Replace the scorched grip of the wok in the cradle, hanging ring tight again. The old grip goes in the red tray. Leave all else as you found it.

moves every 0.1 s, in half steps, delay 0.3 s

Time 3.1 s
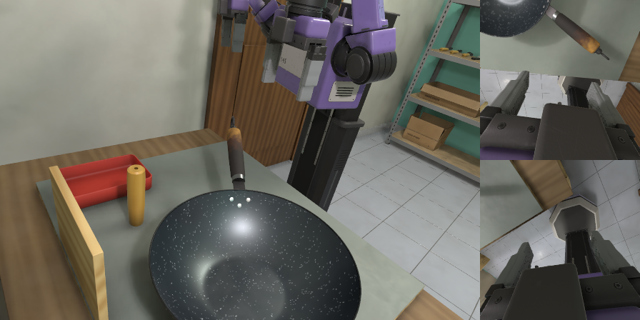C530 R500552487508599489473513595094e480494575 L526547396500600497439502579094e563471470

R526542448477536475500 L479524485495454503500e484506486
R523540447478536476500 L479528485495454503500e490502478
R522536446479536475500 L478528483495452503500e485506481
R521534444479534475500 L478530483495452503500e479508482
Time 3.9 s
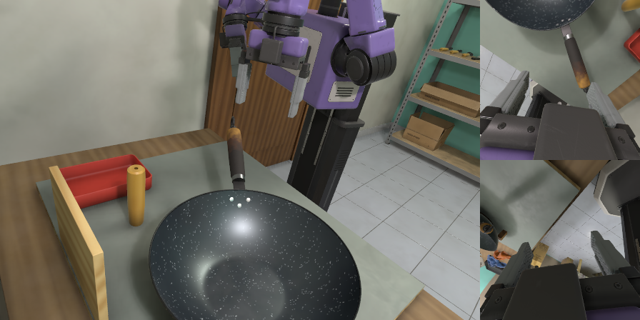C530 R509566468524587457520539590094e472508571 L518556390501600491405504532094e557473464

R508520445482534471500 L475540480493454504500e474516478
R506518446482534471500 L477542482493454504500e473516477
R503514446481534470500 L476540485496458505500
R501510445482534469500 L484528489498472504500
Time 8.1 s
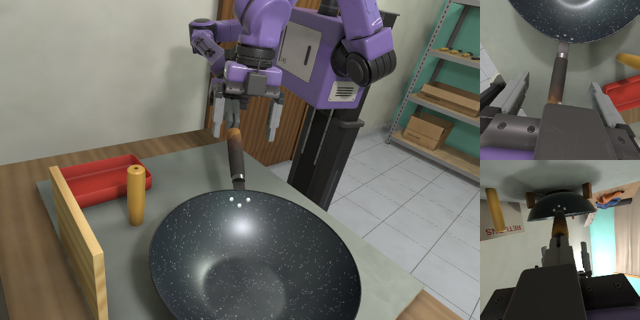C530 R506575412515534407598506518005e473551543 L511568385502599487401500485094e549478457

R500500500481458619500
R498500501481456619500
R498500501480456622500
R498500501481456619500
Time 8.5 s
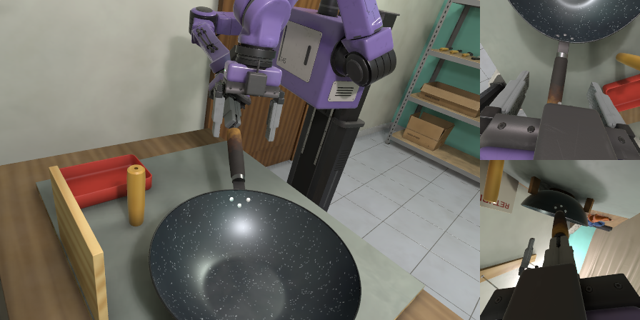C530 R506575412515534407572561533005e473539541 L511568385502599487401500485094e549478457

R500500500481458619500
R500500500481458619500
R500500500479458620500
R500500500479458620500
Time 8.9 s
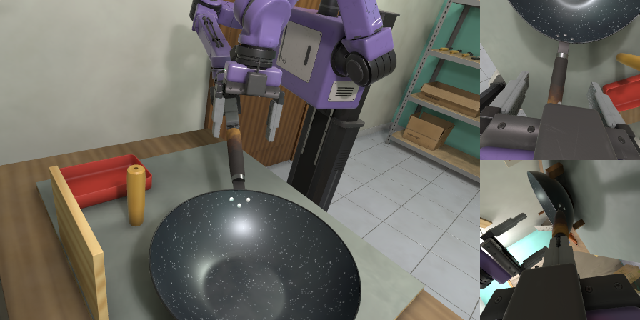C530 R506575412515534407511593536005e474531539 L511568385502599487401500485094e549478457

R500500500479458620500
R500498500479458620500
R498498501479458620500
R498498501479458620500e524460485
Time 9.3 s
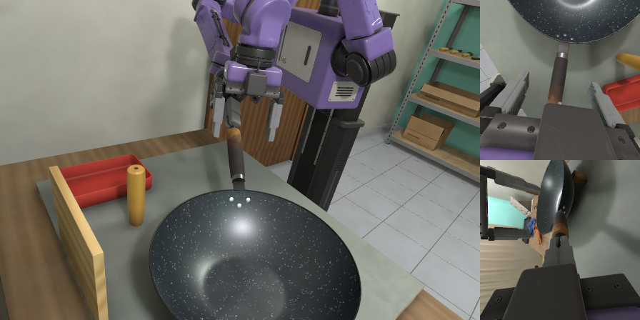C530 R506575412515534407431571515004e477522536 L511568385502599487401500485094e549478457

R500498500479458620500
R500498500480458617500
R500498500481456619500
R500500500479456620500
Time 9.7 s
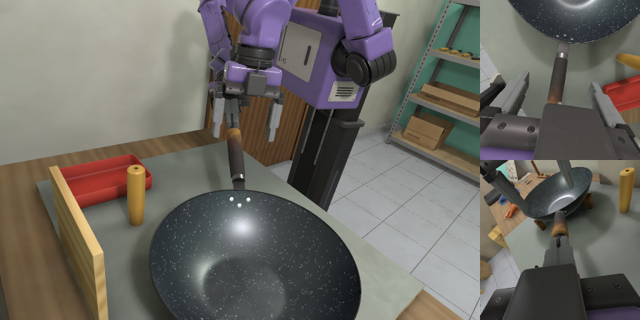C530 R506575412515534407401506486004e481515534 L511568385502599487401500485094e549478457

R500500500479456620500
R500500500479456620500e556454472
R500500500481460612500e542468480
R500500500488472579500
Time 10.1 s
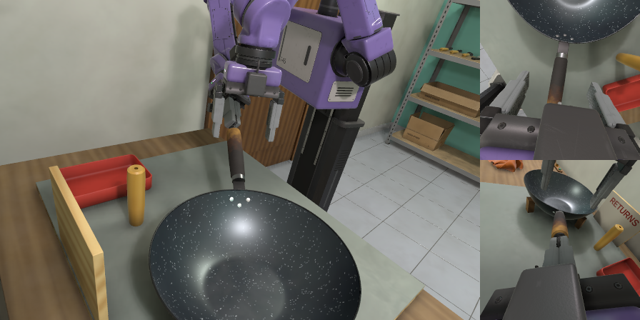C530 R506575412515534407430438466004e489506529 L510568385502599487401500485094e549478457

R500500500494486539500
hold
hold
hold
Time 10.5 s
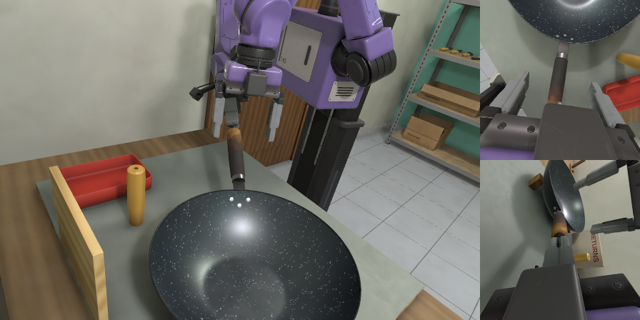C530 R506575412515534407483408464004e494502527 L511568385502599487401500485094e549478457

R500500500501504494538
R500500500503508482500
R500500500509520447500e466524517
R500500500516532409500
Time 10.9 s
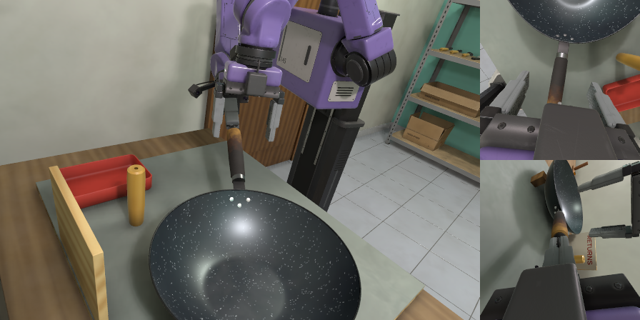C530 R506575412515534407488407464007e495501527 L510568385502599487401500485094e549478457

R498500501519542384500
R498500501520546376500
R501500502521546373500
R503498501521546373500
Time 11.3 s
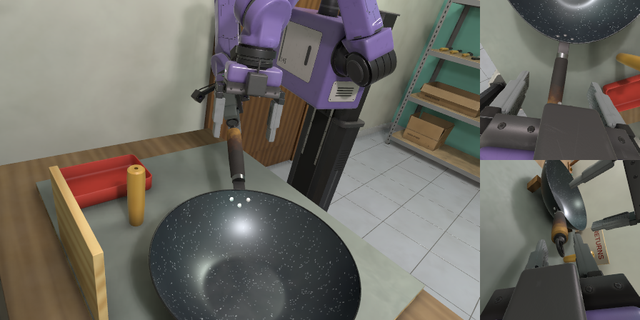C530 R506575412515534407452420463042e487507530 L511568385502599487401500485094e549478457

R501498502521546373500
R500500500520546376500
R500500500520546376500
R500500500520546376500
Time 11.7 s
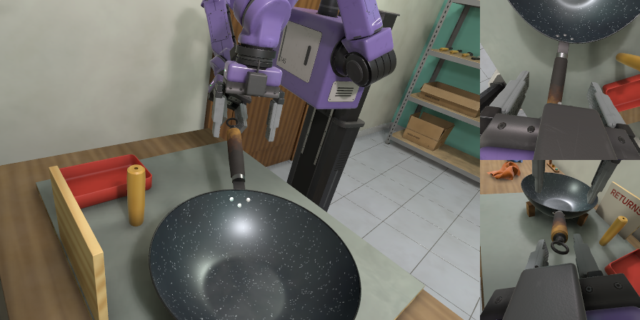C530 R506575412514534407404484479042e480515534 L511568385502599487401500485094e549478457

R500498500520546376500
R500500500519544374500
R500500500519544374500e480554517
R498500501519546374500
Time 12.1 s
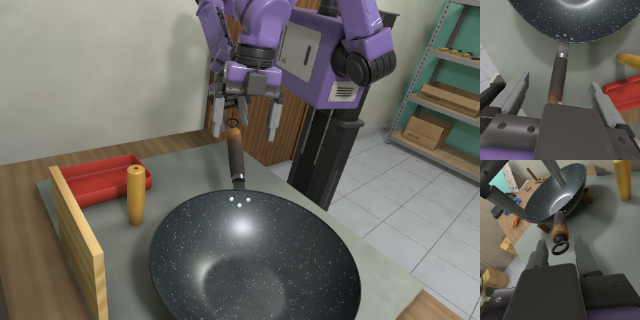C530 R506575412514534407418557509042e477523537 L510568385502599487401500485094e549478457

R500500500520546376500
R501500502520546376500
R503500501520546376500e491566513
R500500500522546375500
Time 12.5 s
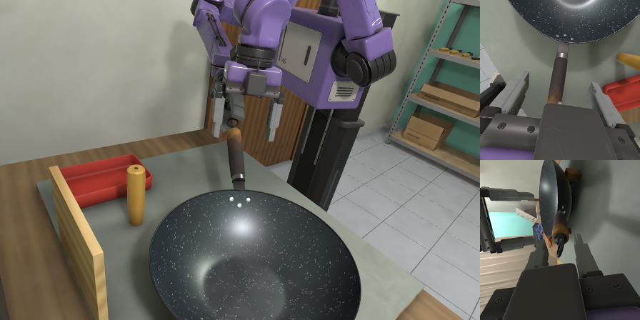C530 R506575412514534407486594532042e474531539 L510568385502599487401500485094e549478457

R500500500520546376500
R500500500519546374500
R500500500519546374500
R498500501520546376500
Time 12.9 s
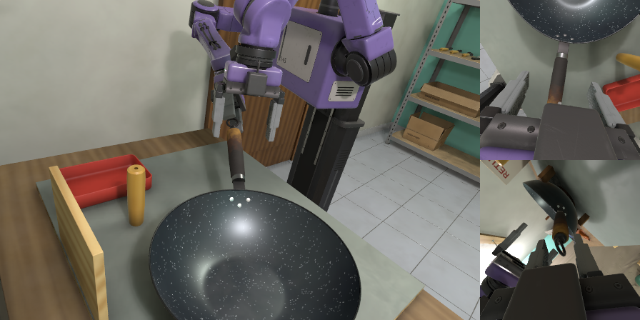C530 R506575412514534407555575536042e473539541 L511568385502599487401500485094e549477457

R498500501520546376500
R500500500520546376500e534602505
R500500500520546376500
R500500500520546376500
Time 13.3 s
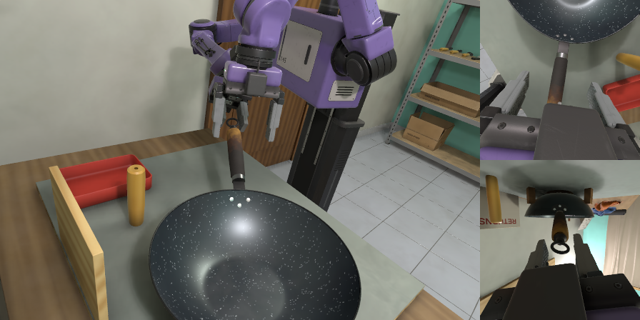C530 R506575412514534407598509519042e474555543 L510568385502599487401500485094e549477457

R500498500520546376500
R500500500520548376500
R500500500520548376500
R500500500519544381500
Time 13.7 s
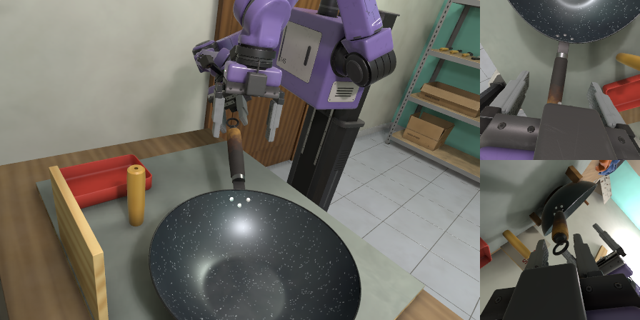C530 R506575412515534407577438489042e480571543 L510568385502599487401500485094e549478457

R500500500513532416500
hold
hold
hold
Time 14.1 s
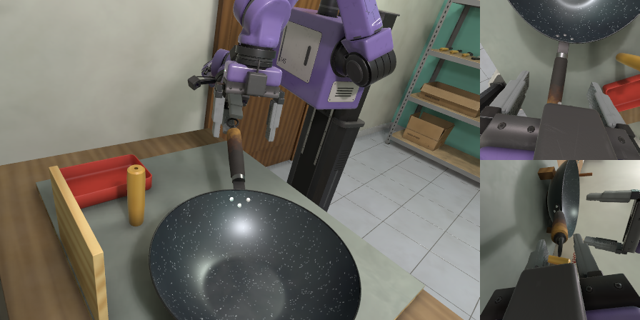C530 R506575412515534407499406465042e493586541 L510568385502599487401500485094e549478457

hold
R502500499500496507460
R502500499497492518460
R502500499491480553469
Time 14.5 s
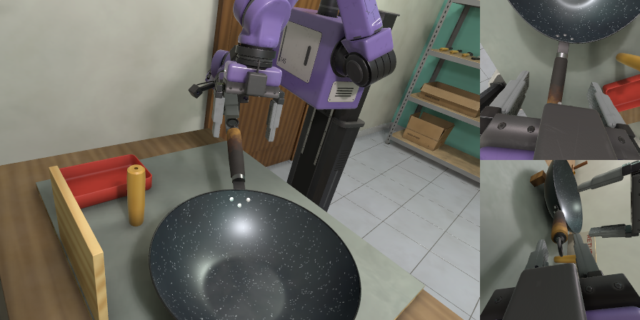C530 R506575412514534407488407464042e494587541 L510568385502599487401500485094e549478457

R500500500486468590500e456458509
R500500500481458616500
R500500500480454624500
R500500500479452627500
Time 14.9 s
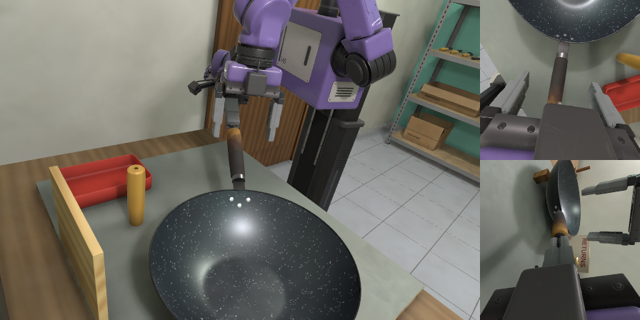C530 R506575412514534407517407468005e490583542 L510568385502599487401500485094e549478457

R500500500479454627500
R500500500479454627500
R500500500479454627500
R500498500479454627500
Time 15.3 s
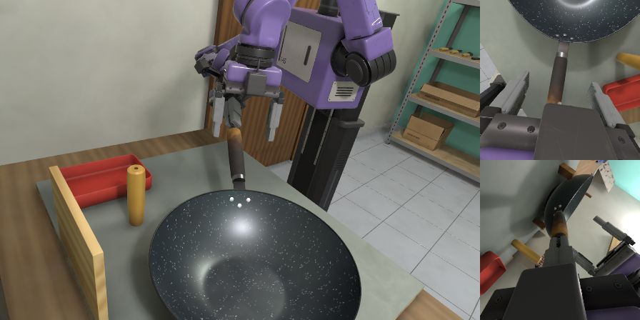C530 R506575412515534407583444493005e480570543 L510568385502599487401500485094e549478457

R498500501481454626500
R498500501480454624500
R498500501480454624500
R500498500480454624500
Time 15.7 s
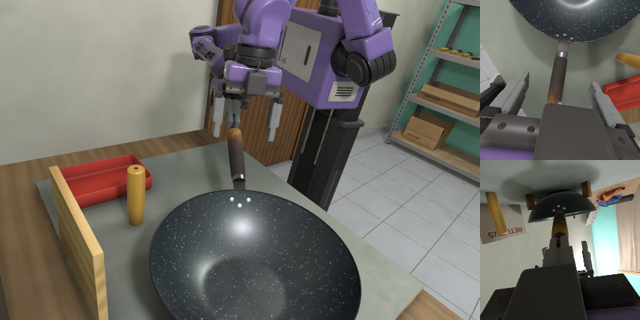C530 R507575412515534407598509519005e475557543 L510568385502599487401500485094e549478457

R500498500479454627500
R500500500479454627500
R500500500479454627500
R500500500480454624500
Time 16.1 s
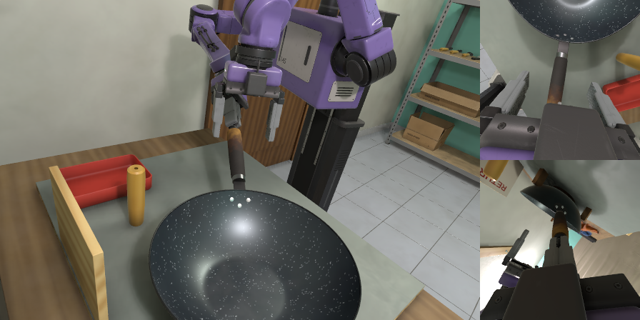C530 R506575412515534407546581537005e473538541 L510568385502599487401500485094e549478457

R500500500480456624500
R500500500480456624500
R500500500478454625500
R498500501478454625500e516460488
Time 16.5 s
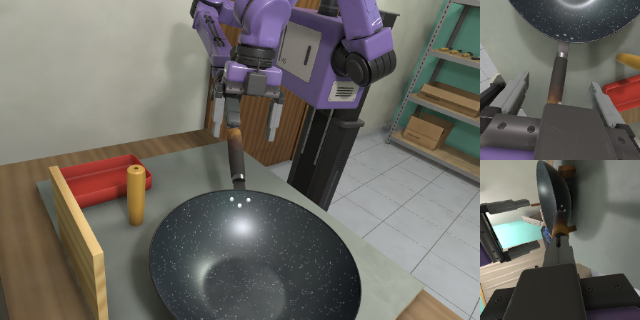C530 R506575412515534407467590528005e475528538 L511568385502599487401500485094e549478457

R500500500478454625500e517462489
R500498500480456624500
R500498500478456625500
R500498500478454625500
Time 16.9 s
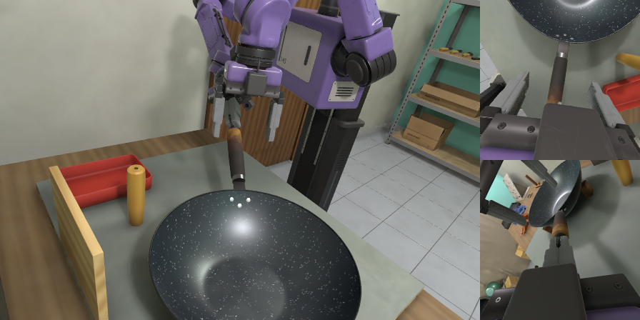C530 R506575412515534407413550504005e477523537 L510568385502599487401500485094e549478457

R500500500478454625500e531454482
R500500500478454625500
R501500502478454625500
R501500502478454625500e556446472
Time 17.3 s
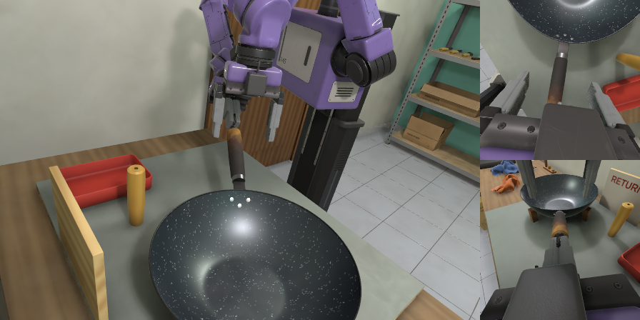C530 R506575412515534407410465473005e482513533 L510568385502599487401500485094e549478457

R501498502481456619500
R500498500486470582500
R500500500494484542500
hold
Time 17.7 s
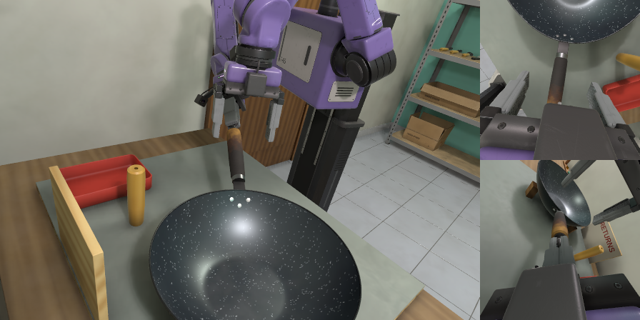C530 R506575412515534407469412463005e491504528 L510568385502599487401500485094e549478457

hold
hold
R500500500502504492538
R501500502504508481500
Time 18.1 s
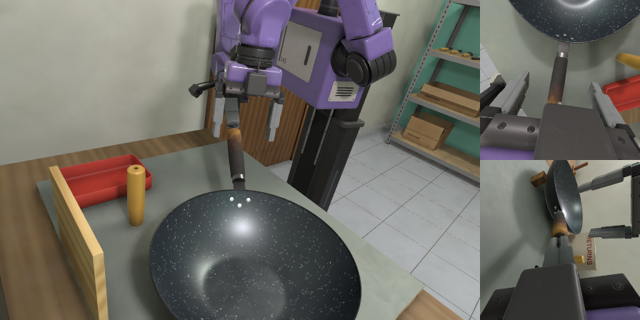C530 R506575412515534407489407464005e494501527 L510568385502599487401500485094e549478457

R501500502509520447500
R500500500514532410500
R500500500519542384500e437556531
R498498501520546376500
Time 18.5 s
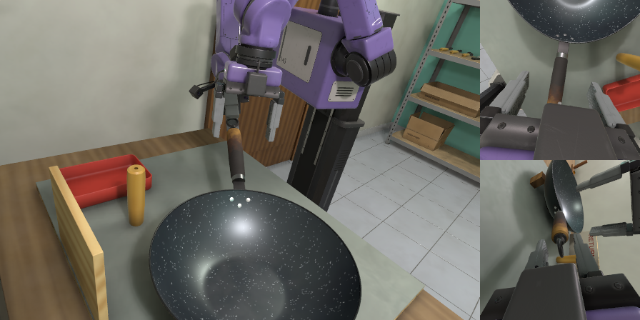C530 R506575412514534407476410463043e493502528 L511568385502599487401500485094e549478457

R500498500521546373500
R501498502522546375500
R500500500522546375500
R500500500520546376500
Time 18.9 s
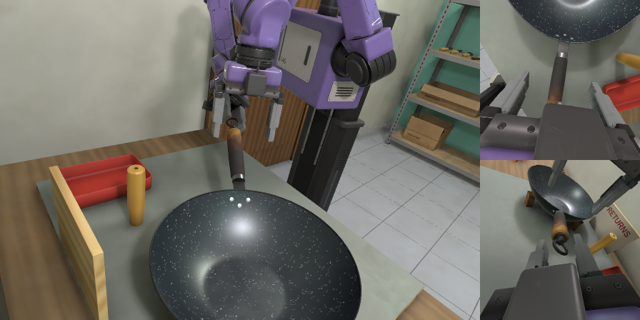C530 R506575412514534407415456471043e483511533 L510568385502599487401500485094e549478457

R500500500519546374500
R500500500519546374500
R500500500521546373500
R501500502520546376500
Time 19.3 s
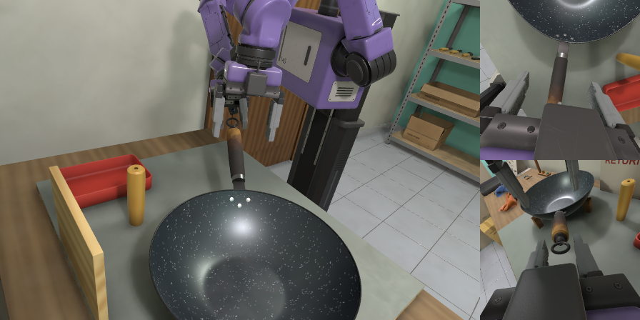C530 R506575412514534407405531497043e478519536 L510568385502599487401500485094e549478457

R500500500520546376500
R501500502520546376500
R500500500520546376500e485558517
R500498500520546376500
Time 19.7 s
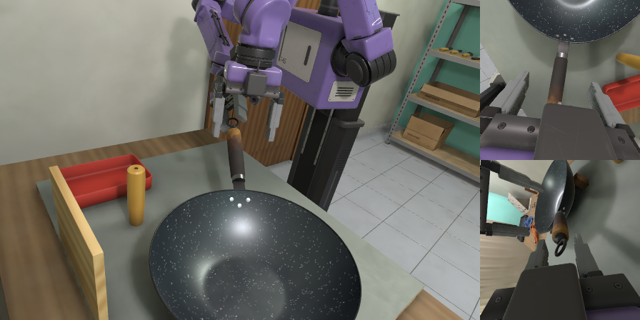C530 R506575412514534407457587525043e475527538 L510568385502599487401500485094e549478457

R500500500520546376500
R500500500519546374500
R500500500519546374500
R500500500519546374500
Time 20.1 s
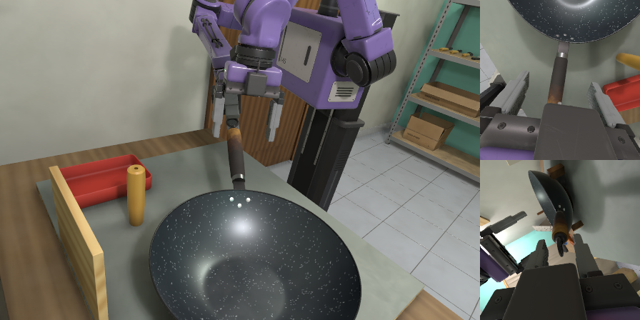C530 R506575412514535407536585537043e473537541 L510568385502599487401500485094e549478457

R500500500520546376500
R500500500520546376500
R500500500520546376500
R500500500520546376500
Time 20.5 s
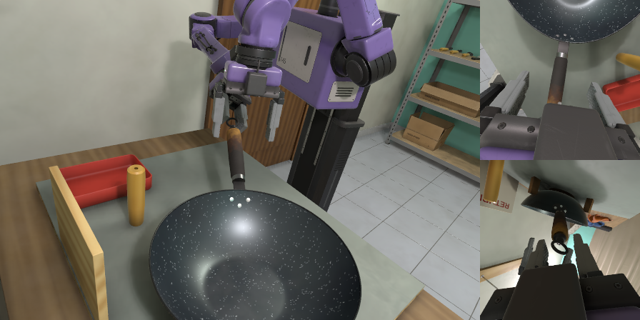C530 R506575412514534407593528525043e473551543 L510568385502599487401500485094e549478457

R500500500520546376500
R500500500520546376500
R500500500520546376500
R500500500520548376500
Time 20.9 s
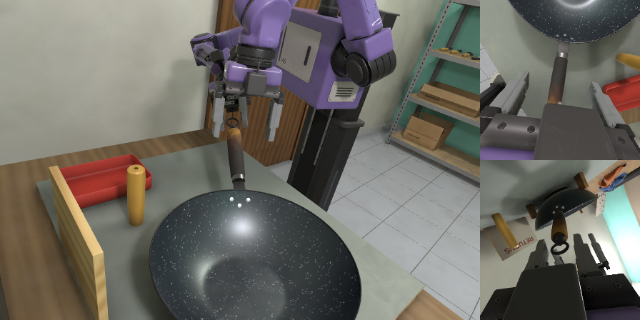C530 R506575412515534407588453497043e478567544 L510568385502599487401500485094e549478457

R500500500520548376500
R500500500519544381500e570568486
R500500500513530416500
R500500500508516457500
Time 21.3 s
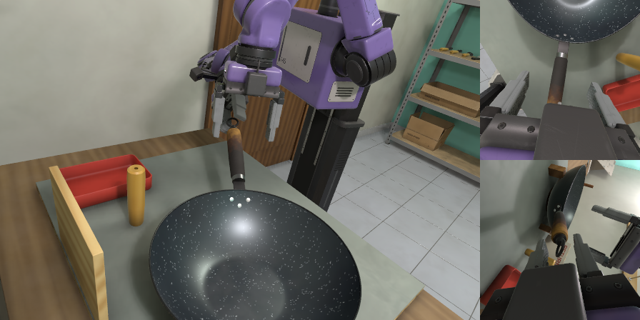C530 R506575412515534407527408471043e488581542 L510568385502599487401500485094e549478457

hold
hold
hold
R500500500498498508460
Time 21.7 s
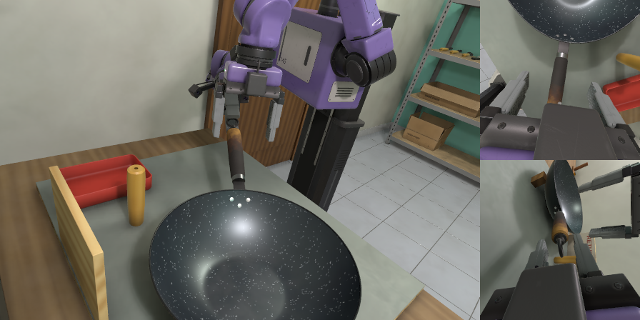C530 R506575412515534407488408464043e494587541 L511568385502599487401500485094e549478457

R500500500496492519460
R500500500489480554460
R500498500484466591487
R500498500481458616500
R500498500480454624500
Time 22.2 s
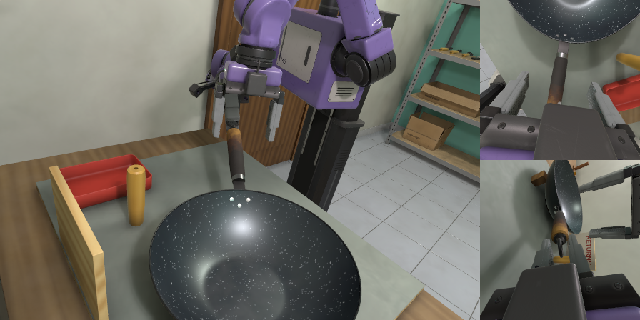C530 R506575412515534407495407465005e492585541 L511568385502599487401500485094e549478457

R500500500479454627500
R500500500479454627500
R500500500479454627500
R500498500478454625500
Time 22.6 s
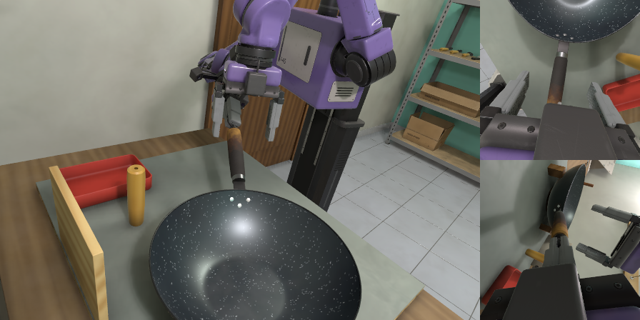C530 R506575412515534407562424482005e482573543 L510568385502599487401500485094e549478457

R500498500478454625500e470412498
R500498500479454627500
R500498500479454627500
R500498500479454627500
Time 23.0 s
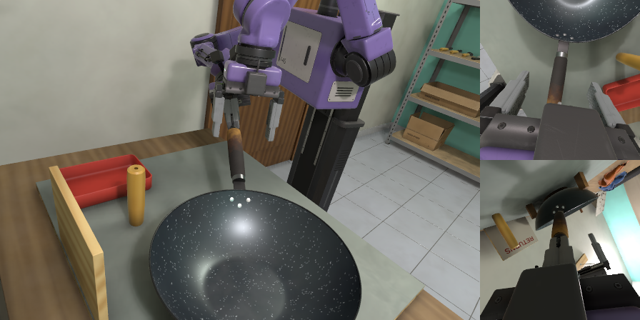C530 R506575412515534407598480508005e476562544 L510568385502599486401500485094e549478457

R500498500480454624500
R500498500480454624500
R500500500480454624500
R500500500478454625500
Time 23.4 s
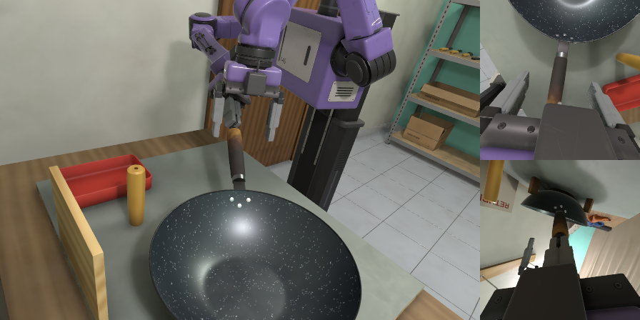C530 R506575412515534407577555532005e472545542 L510568385502599487401500485094e549478457

R500500500478454625500
R500500500478454625500
R500500500480454624500
R500500500480456624500
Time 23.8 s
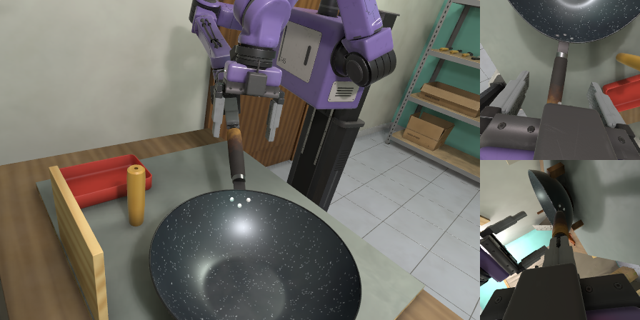C530 R506575412515534407497594534005e474531539 L510568385502599487401500485094e549478457

R500500500480456624500
R500500500478454625500
R500500500478454625500
R500500500478454625500e522460486
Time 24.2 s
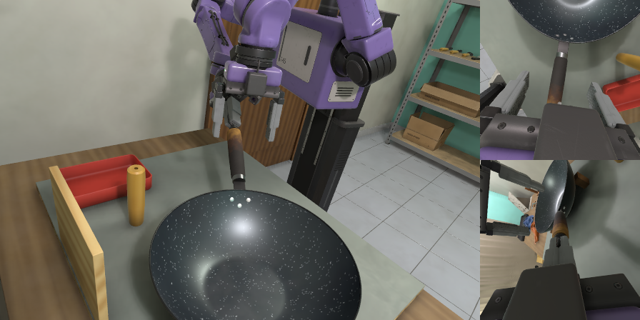C530 R506575412515534407432572515005e476524538 L510568385502599487401500485094e549478457

R500500500478454625500
R500500500478454625500
R500500500478454625500
R502498499478454625500e548446474
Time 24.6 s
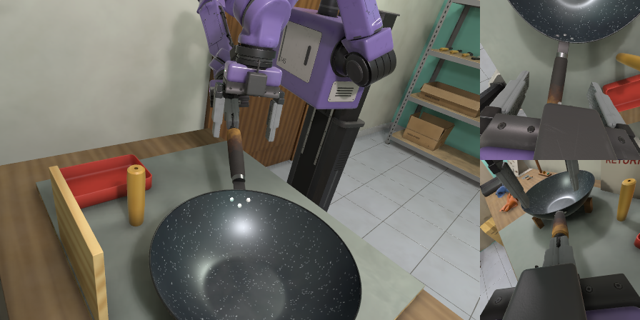C530 R506575412515534407402494482005e480515534 L510568385502599487401500485094e549478457

R502498499478454625500
R502500499481458619500
R500500500486470582500
hold
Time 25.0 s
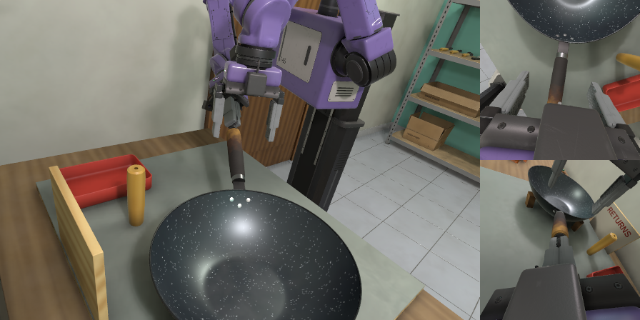C530 R506575412515534407435433465005e486509531 L510568385502599487401500485094e549478457

R500500500498496511500
hold
hold
R500500500501502494538
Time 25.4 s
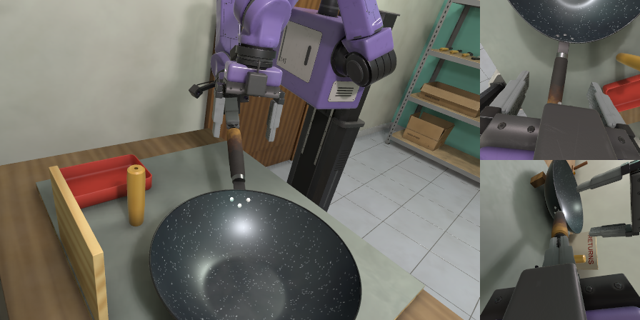C530 R506575412515534407488408464005e494501527 L511568385502599487401500485094e549478457

R500500500503508482500e484510508
R500500500509520447500
R500500500516534409500
R500500500520542383500
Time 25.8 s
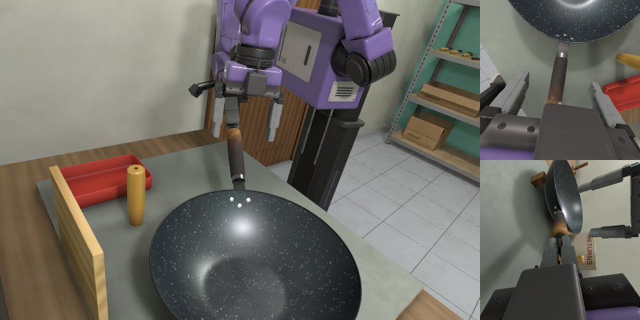C530 R506575412515534407487408464040e494502527 L511568385502599487401500485094e549478457

R500498500520546376500
R501498502521546373500
R501500502522546375500
R501500502521546373500
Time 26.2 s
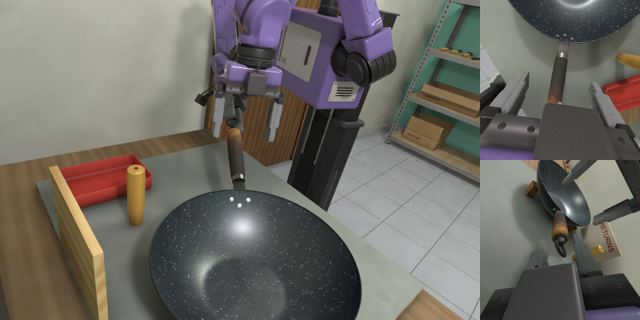C530 R506575412514534407443426464043e487507530 L510568385502599487401500485094e549478457

R500500500520546376500
R500500500520546376500
R500500500520546376500
R500500500519546374500
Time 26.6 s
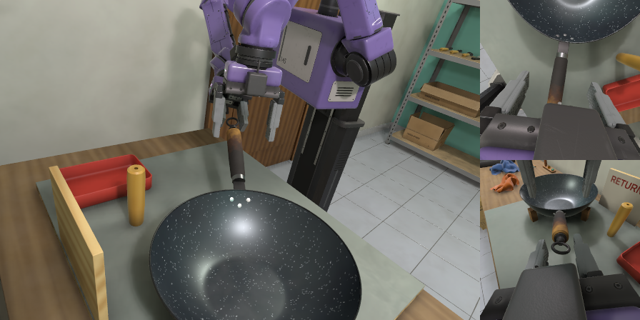C530 R506575412514535407402493482043e480515534 L511568385502599487401500485094e549478457

R500500500519546374500
R500500500520546376500
R500498500520544376500
R500498500520546376500e487554513
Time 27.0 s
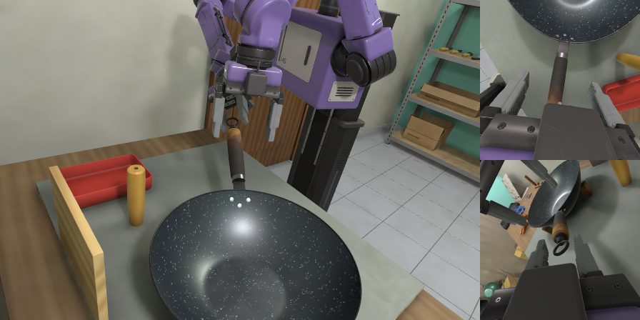C530 R506575412514534407432571516043e475525538 L511568385502599487401500485094e549478457

R500500500520546376500
R501500502522546375500
R500500500519546374500
R500500500519546374500
